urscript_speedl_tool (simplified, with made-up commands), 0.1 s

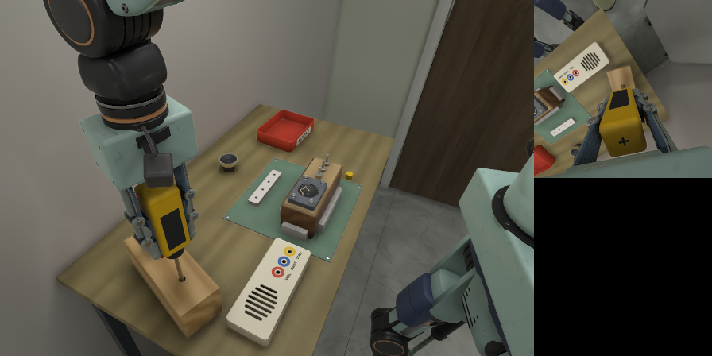R -126 342 292, 1 100 0, -73 1 -68, 41. Camera 525, 1 64 77, 100 -2 0

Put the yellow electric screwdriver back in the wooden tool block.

speedl(in_tool([-0.005, 0.002, 0.138, 0.00, 0.00, 0.00]), a=5)
rq_move(203)
